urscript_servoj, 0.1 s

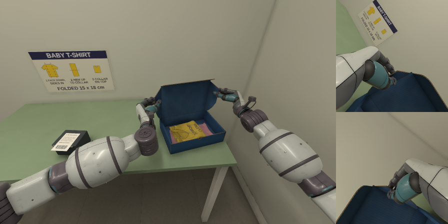R joints 57 43 -21 91 23 -14 114, 934 -343 1005, 67 74 1, 74 -67 0, 0, tips 21 46 153, 30 66 154, 6 67 154. L joints 82 31 -72 105 151 67 -5, 868 -8 1001, 79 -61 -1, -61 -79 0, 6, tips 22 -50 153, 30 -76 154, 6 -77 154. Torso joints 412. Base. Head -5 35. Camera 232 -8 1381, 82 -7 -57, -9 -100 0
servoj([0.9913, 0.7438, -0.3719, 1.5826, 0.4047, -0.2378, 1.9969]) # right
rq_move(255) # right
set_thumb([0.021, 0.046, 0.153]) # right
set_index([0.030, 0.066, 0.154]) # right
set_middle([0.006, 0.067, 0.154]) # right
servoj([1.4330, 0.5493, -1.2613, 1.8348, 2.6400, 1.1638, -0.0931]) # left
rq_move(243) # left
set_thumb([0.022, -0.050, 0.153]) # left
set_index([0.030, -0.076, 0.154]) # left
set_middle([0.006, -0.077, 0.154]) # left
set_torso([0.412])
set_base([0.000, 0.000, 0.0000])
set_head([-0.0880, 0.6092])

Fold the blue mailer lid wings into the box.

servoj([0.9913, 0.7446, -0.3724, 1.5830, 0.4056, -0.2373, 1.9970]) # right
set_thumb([0.022, 0.054, 0.150]) # right
set_index([0.029, 0.062, 0.152]) # right
set_middle([0.006, 0.066, 0.153]) # right
rq_move(249) # left
set_thumb([0.021, -0.049, 0.153]) # left
set_index([0.030, -0.075, 0.154]) # left
set_middle([0.006, -0.076, 0.154]) # left
set_base([0.000, 0.000, -0.0001])
